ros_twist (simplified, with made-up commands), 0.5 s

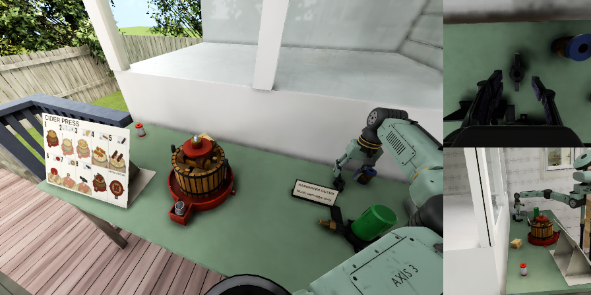R 827 -272 855, 0 0 -100, -1 -100 0, 56. Base. Head 22 40. Camera 235 32 1353, 71 29 -64, 38 -93 0

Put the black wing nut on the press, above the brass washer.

twist: {linear: {x: -0.001, y: 0.000, z: -0.020}, angular: {x: 0.00, y: 0.00, z: -0.02}}
gripper: {position: 0.056}
cmd_vel: {linear: {x: 0.000, y: 0.000}, angular: {z: 0.000}}
head: {pan: 0.00, tilt: 0.00}
